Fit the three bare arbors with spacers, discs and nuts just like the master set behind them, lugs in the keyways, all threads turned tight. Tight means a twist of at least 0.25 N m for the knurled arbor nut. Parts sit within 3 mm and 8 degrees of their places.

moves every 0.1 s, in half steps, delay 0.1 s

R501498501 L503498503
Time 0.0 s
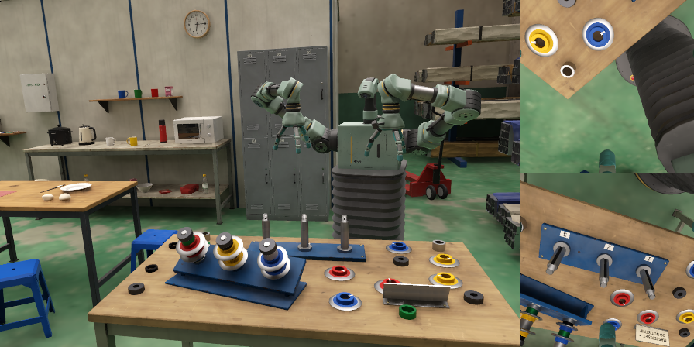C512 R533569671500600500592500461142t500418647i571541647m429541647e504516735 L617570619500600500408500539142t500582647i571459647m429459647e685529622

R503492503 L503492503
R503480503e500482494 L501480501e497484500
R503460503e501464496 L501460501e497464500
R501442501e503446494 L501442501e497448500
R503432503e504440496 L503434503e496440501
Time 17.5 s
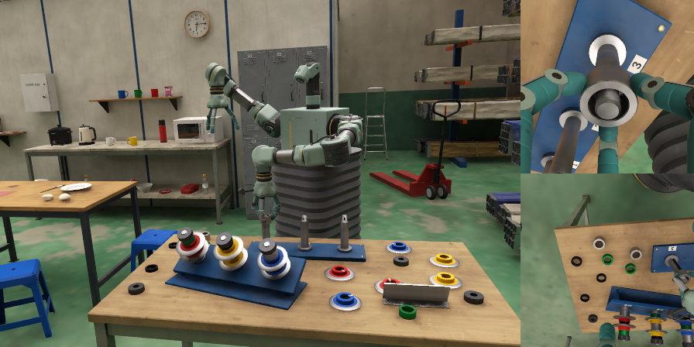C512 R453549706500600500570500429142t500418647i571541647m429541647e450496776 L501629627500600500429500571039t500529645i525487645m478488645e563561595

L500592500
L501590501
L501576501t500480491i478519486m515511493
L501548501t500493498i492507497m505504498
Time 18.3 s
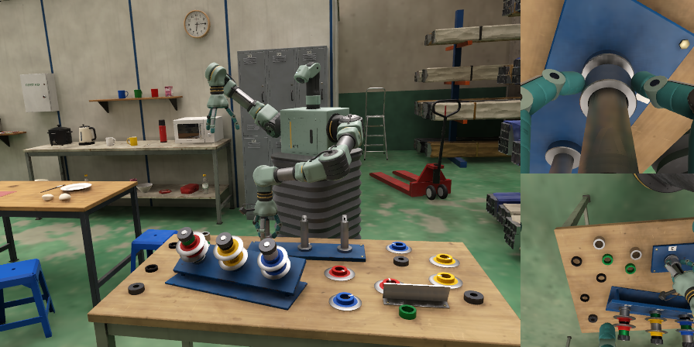C512 R453548706500600500570500429142t500418647i571541647m429541647e450496776 L501648627500600500429500571044t500531646i526485646m475487646e563573597

Lt500508500i509495500m490493500
Lt500507501
Lt500505501
hold
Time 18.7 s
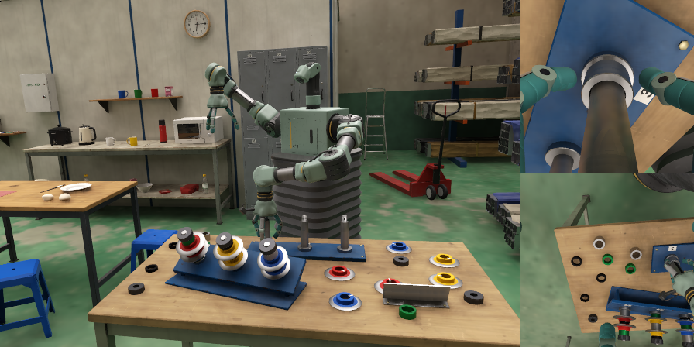C512 R453549706500600500570500429142t500418647i571541647m429541647e450496776 L500648627499600500429499571061t500539646i534481646m467481646e563573597

L504490501t500501500
L504466501t500501500i500499501m499499501
L503428500
L503390500
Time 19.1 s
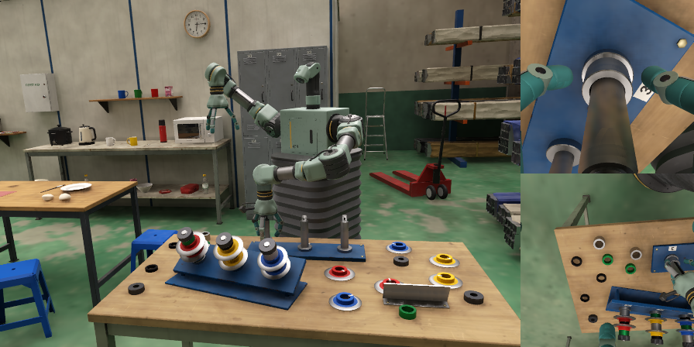C512 R453549706500600500570500429142t500418647i571541647m429541647e450496776 L500645627500600500429500571065t500541646i536480646m465480646e563572597

L501370501
L501368501e496422493
L489386503e486436500
L470418502
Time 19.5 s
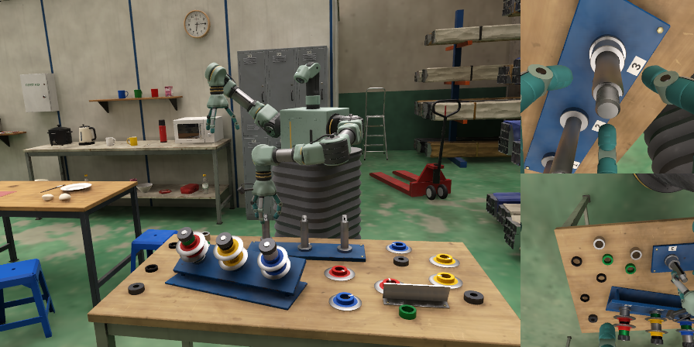C512 R453549706500600500570500429142t500418647i571541647m429541647e450496776 L500625627499600500429500571066t500541647i535479647m464479647e563560595

L439456500
L408490498
L385524498
L377558498
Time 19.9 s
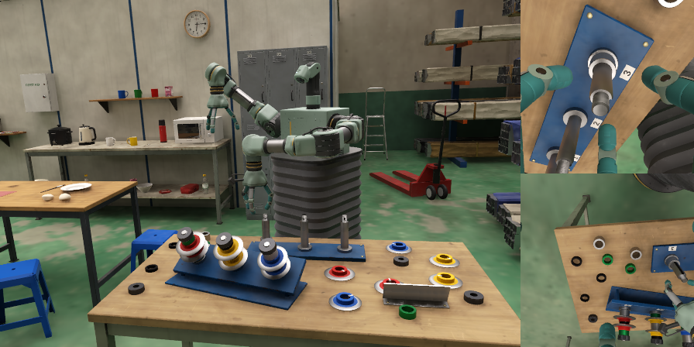C512 R453549706500600500570500429142t500418647i571541647m429541647e450496776 L489618626500600500429500571066t500541647i535479647m464479647e556554598

L383588498
L391612498
L402622498
L418624499
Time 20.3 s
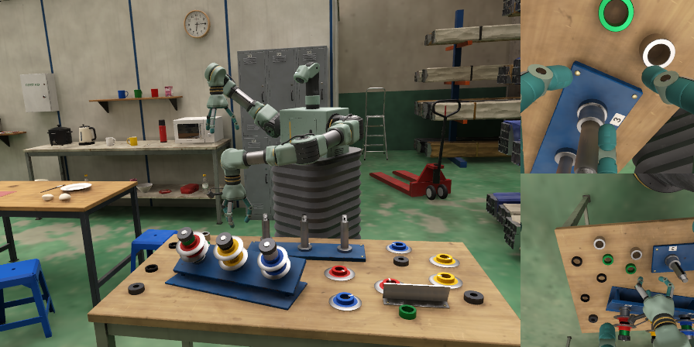C512 R453549706500600500570500429142t500418647i571541647m429541647e450496776 L469633626501600501429500571066t500541647i535479647m464479647e539561609

L438614498
L462594499
L483568500
hold
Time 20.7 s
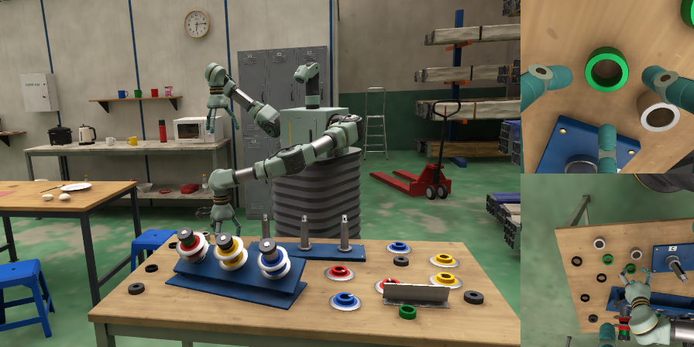C512 R453549706500600500570500429142t500418647i571541647m429541647e450496776 L459651626501600501429500571066t500541647i535479647m464479647e528573622

L503514500
L504502499
hold
hold
